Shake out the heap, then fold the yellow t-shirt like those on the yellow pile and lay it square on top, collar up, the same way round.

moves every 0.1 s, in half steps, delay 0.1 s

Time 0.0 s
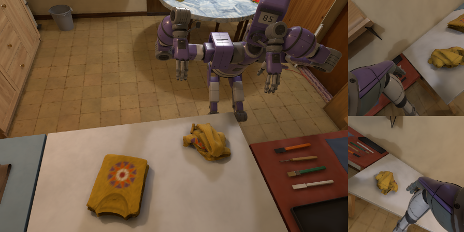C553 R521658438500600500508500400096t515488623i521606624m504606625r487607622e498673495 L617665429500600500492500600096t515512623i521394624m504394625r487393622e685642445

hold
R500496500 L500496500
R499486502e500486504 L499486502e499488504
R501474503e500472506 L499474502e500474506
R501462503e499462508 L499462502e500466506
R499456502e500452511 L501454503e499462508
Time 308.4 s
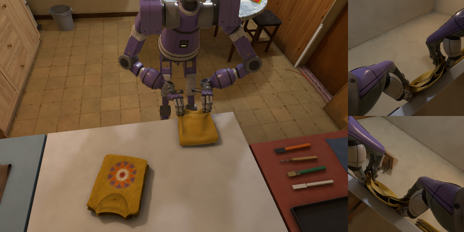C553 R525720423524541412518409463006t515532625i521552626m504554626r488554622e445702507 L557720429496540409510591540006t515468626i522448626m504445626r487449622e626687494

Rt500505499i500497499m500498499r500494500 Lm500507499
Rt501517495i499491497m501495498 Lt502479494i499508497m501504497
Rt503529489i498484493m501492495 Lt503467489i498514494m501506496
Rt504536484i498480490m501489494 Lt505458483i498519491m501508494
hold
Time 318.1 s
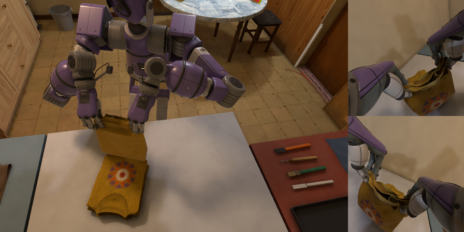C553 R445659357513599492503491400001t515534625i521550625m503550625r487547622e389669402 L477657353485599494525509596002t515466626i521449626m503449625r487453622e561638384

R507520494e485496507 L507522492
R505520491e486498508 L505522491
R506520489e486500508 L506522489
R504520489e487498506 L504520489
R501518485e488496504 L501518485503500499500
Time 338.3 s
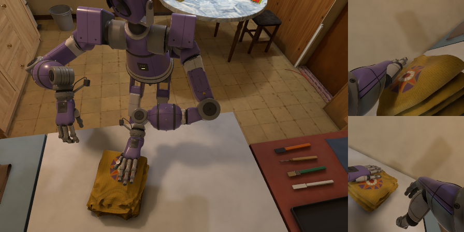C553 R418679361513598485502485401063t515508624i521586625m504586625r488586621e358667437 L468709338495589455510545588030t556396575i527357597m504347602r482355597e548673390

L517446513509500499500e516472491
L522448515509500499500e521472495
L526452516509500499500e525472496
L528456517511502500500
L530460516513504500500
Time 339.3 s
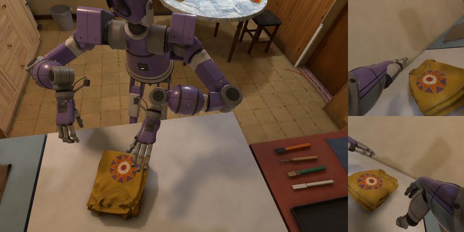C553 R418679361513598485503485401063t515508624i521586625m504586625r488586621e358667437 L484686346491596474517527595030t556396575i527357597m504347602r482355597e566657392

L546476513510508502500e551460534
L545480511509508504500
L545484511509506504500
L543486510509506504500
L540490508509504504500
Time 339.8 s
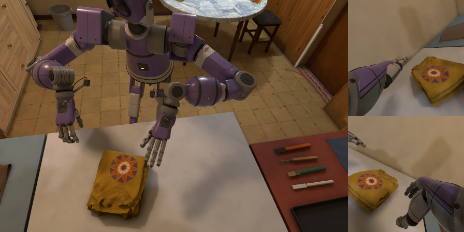C553 R418679361513598485503485401063t515508624i521586625m504586625r488586621e358667437 L497680350487598484522519596030t556396575i527357597m504347602r482355597e580648402

L536492507507504503500
L522496504
hold
L500500500
hold
Rt500498500i500502500m500502500r500502500
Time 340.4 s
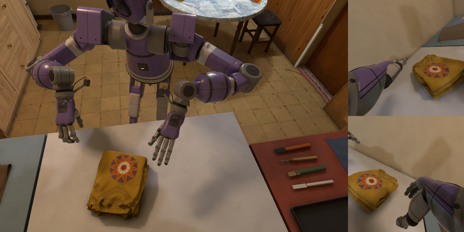C553 R418679361513598485502485401063t515508624i521586625m504586625r488586621e358667437 L503679351485598488524515596030t556396575i527357597m504347602r482355597e586643410

R500498500t500492500i500508500m500508500r500508500
R497494501t500487500i500513500m500513500r500511500
R496492500502500501500t500483499i500513500m500517500r500513500
R496492500t500486499i500510500m500514500r500513500
R496494499503500499500
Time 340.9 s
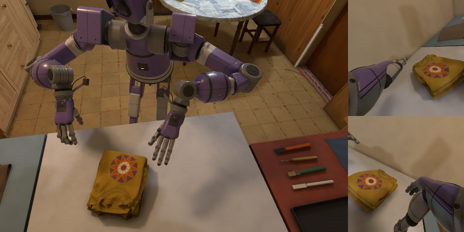C553 R417678361512598486502485401093t515493624i521600625m504601625r488599621e358666436 L503679351485598488524515596030t556396575i527357597m504347602r482355597e586643409

R496492500i500504499m500503500r500506500
R496490500
R496490500502500501500
R496492500
R496494500503500499500
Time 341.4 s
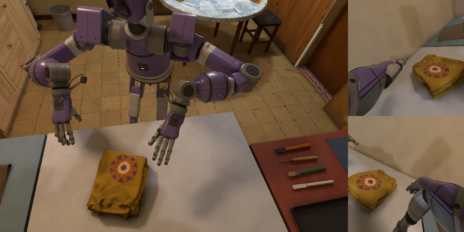C553 R416675361512598487502487401096t515488623i521605624m504606625r488607621e358665436 L503679351485598488524515596030t556396575i527357597m504347602r482355597e586643409

R496494500
R496494499
R498496499
R500498500
hold
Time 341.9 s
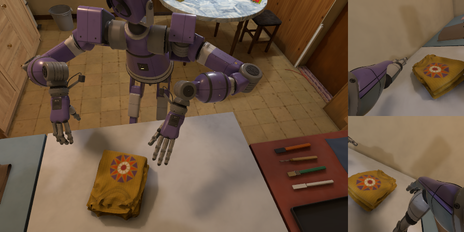C553 R415674361513598488502488401096t515488623i521605624m504606625r488607621e358664435 L503679351485598488524515596030t556396575i527357597m504347602r482355597e586643409

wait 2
B497500500
B487500500
B472500500
B457500500
B447500499
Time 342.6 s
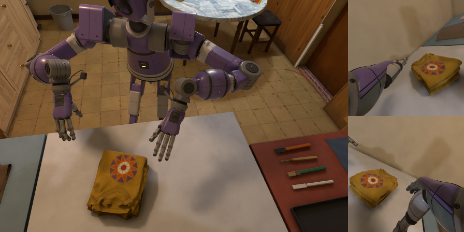C553 R416674368513598489502488401096t515488623i521605624m504606625r488607621e358664441 L503679358485598489524515596030t556396575i527357597m504347602r482355597e587643415

B443500499
B445500500
B452500500
B464500500
B480500500
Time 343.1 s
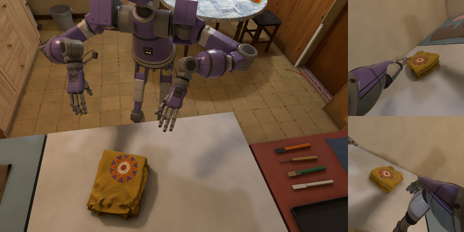C553 R419674398513598488502488401096t515488623i521605624m504606625r488607621e361664470 L507679388485598488524516596030t556396575i527357597m504347602r482355597e590643444

hold
hold
hold
hold
hold
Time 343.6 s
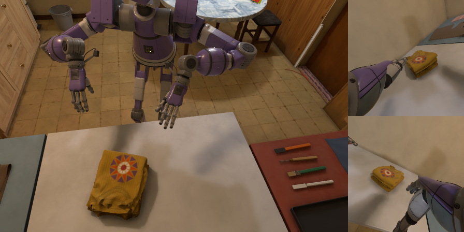C553 R420674400513598488502488401096t515488623i521605624m504606625r488607621e362664475 L507679390485598488524515596030t556396575i527357597m504347602r482355597e590643448

hold
hold
hold
hold
hold
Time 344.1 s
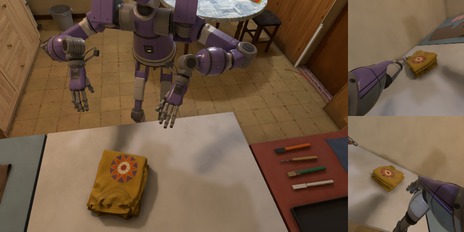C553 R420674400513598488502488401096t515488623i521605624m504606625r488607621e362664475 L507679390485598488524515596030t556396575i527357597m504347602r482355597e590643449

hold
hold
hold
hold
hold
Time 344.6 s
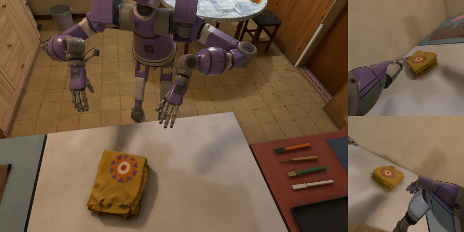C553 R420674400513598488502488401096t515488623i521605624m504606625r488607621e362664475 L507679390485598488524515596030t556396575i527357597m504347602r482355597e590643449

hold
hold
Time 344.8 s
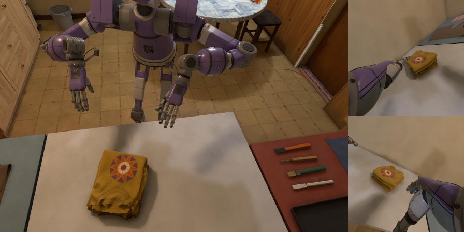C553 R420674400513598488502488401096t515488623i521605624m504606625r488607621e362664475 L507679390485598488524515596030t556396575i527357597m504347602r482355597e590643449

hold
hold
hold
hold
hold
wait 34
done
